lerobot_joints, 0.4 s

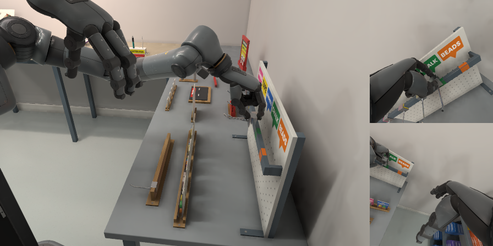R joints 96 42 -48 88 -112 102 -121, 540 22 486, 0 0 -100, 100 0 0, 96, tips 17 -13 122, 29 106 123, 6 107 125, -18 107 121. L joints 45 47 -23 86 30 -76 42, 733 341 295, 15 2 -99, -95 -29 -15, 0, tips 27 -49 119, 26 -79 126, 6 -35 77, -12 -33 68. Torso joints 752. Base. Camera 809 -277 638, -32 78 -53, 92 39 1
{"right_j1.pos": 96.4, "right_j2.pos": 42.3, "right_j3.pos": -48.3, "right_j4.pos": 88.0, "right_j5.pos": -112.4, "right_j6.pos": 102.4, "right_j7.pos": -121.0, "right_grip.pos": 100, "right_thumb_x.pos": 16.8, "right_thumb_y.pos": -12.7, "right_thumb_z.pos": 121.9, "right_index_x.pos": 29.1, "right_index_y.pos": 106.0, "right_index_z.pos": 123.5, "right_middle_x.pos": 5.6, "right_middle_y.pos": 107.0, "right_middle_z.pos": 124.6, "right_ring_x.pos": -18.0, "right_ring_y.pos": 106.8, "right_ring_z.pos": 121.1, "left_j1.pos": 44.9, "left_j2.pos": 46.7, "left_j3.pos": -22.9, "left_j4.pos": 85.8, "left_j5.pos": 29.8, "left_j6.pos": -76.2, "left_j7.pos": 42.5, "left_grip.pos": 0, "left_thumb_x.pos": 26.6, "left_thumb_y.pos": -49.4, "left_thumb_z.pos": 119.3, "left_index_x.pos": 26.4, "left_index_y.pos": -79.0, "left_index_z.pos": 125.9, "left_middle_x.pos": 5.6, "left_middle_y.pos": -34.7, "left_middle_z.pos": 76.7, "left_ring_x.pos": -12.4, "left_ring_y.pos": -33.0, "left_ring_z.pos": 67.6, "t1.pos": 752.0, "forward.pos": 0.0, "left.pos": 0.0, "turn_left.pos": 0.0}

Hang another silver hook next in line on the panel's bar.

{"right_j1.pos": 96.3, "right_j2.pos": 42.3, "right_j3.pos": -48.2, "right_j4.pos": 88.0, "right_j5.pos": -112.4, "right_j6.pos": 102.4, "right_j7.pos": -121.0, "right_grip.pos": 100, "right_thumb_x.pos": 16.8, "right_thumb_y.pos": -12.7, "right_thumb_z.pos": 121.9, "right_index_x.pos": 29.1, "right_index_y.pos": 105.9, "right_index_z.pos": 123.5, "right_middle_x.pos": 5.6, "right_middle_y.pos": 107.0, "right_middle_z.pos": 124.6, "right_ring_x.pos": -18.0, "right_ring_y.pos": 106.8, "right_ring_z.pos": 121.1, "left_j1.pos": 47.1, "left_j2.pos": 45.5, "left_j3.pos": -24.0, "left_j4.pos": 81.1, "left_j5.pos": 29.3, "left_j6.pos": -73.6, "left_j7.pos": 41.4, "left_grip.pos": 0, "left_thumb_x.pos": 27.2, "left_thumb_y.pos": -51.4, "left_thumb_z.pos": 118.6, "left_index_x.pos": 26.5, "left_index_y.pos": -76.0, "left_index_z.pos": 125.7, "left_middle_x.pos": 5.6, "left_middle_y.pos": -35.3, "left_middle_z.pos": 76.5, "left_ring_x.pos": -12.9, "left_ring_y.pos": -33.7, "left_ring_z.pos": 68.3, "t1.pos": 752.0, "forward.pos": 0.1, "left.pos": 0.0, "turn_left.pos": 0.0}
